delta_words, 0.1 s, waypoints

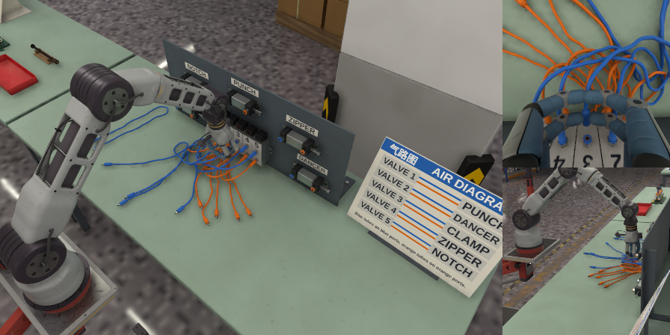R -121 995 964, 6 100 6, -75 0 66, 0, tips 18 -6 130, 18 4 128, -18 11 132, -18 -12 132. Base. Camera 1089, -2 74 67, 100 2 0

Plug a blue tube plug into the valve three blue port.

R right 4 down 1 away 6 tipaway 0t500513489i500483488m500474481r500526480 B501500500
